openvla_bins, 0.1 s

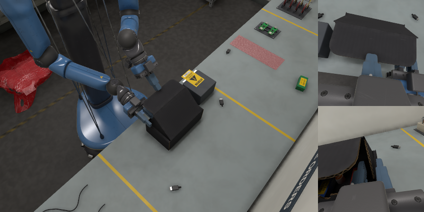R -30 62 994, 72 65 -25, -69 62 -37, 22. L -8 -78 1002, 51 79 34, -69 61 -39, 0. Base. Camera 1774, 0 -54 -84

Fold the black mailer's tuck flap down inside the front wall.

124 124 129 128 128 128 61 128 128 128 128 128 128 1 128 128 128
